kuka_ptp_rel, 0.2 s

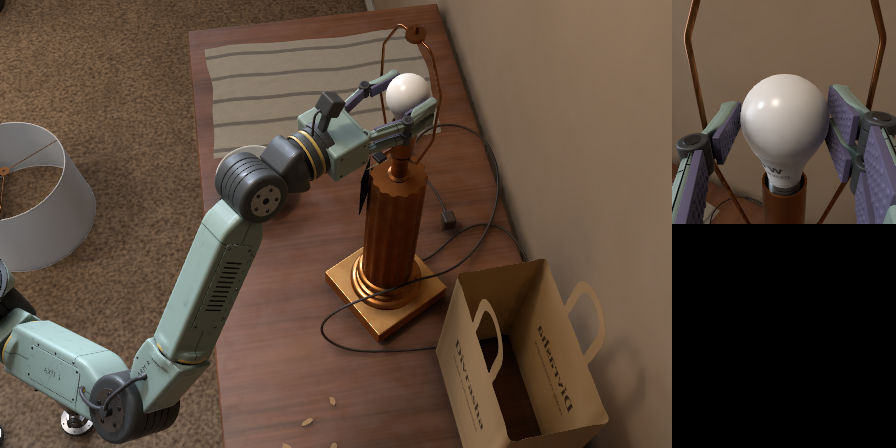R joints 46 104 -46 81 -103 49 17, 899 36 557, 89 46 -2, 46 -89 0, 62. Torso joints 530. Camera 695 -623 1338, 9 52 -85, 99 -16 0

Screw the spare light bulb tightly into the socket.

PTP_REL {A1 -5.27, A2 -2.54, A3 6.48, A4 -11.48, A5 17.77, A6 6.56, A7 -23.63}
